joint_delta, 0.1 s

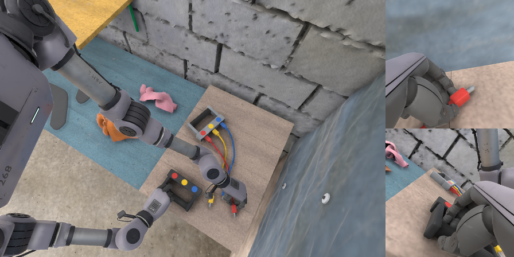R joints -20 -6 77 -108 53 67, 289 2 28, 19 39 -90, 39 81 43, 20, tips 15 29 124, 22 65 126, 5 65 125, -11 40 62, -27 39 56. L joints 22 -9 35 -141 19 149, 572 -6 16, 5 -37 -93, -99 8 -9, 10, tips 13 -36 123, 22 -64 126, 5 -58 124, -11 -40 60, -27 -38 55. Torso joints 613. Base. Camera 433 -95 917, -7 40 -91, 99 14 -2

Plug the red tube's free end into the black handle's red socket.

R501500496496498501485t500508498i499494499m500495499r500500500l500500500 L495500517479511521490t505474489i499518494m500513494r500499497l500499498 B500500500
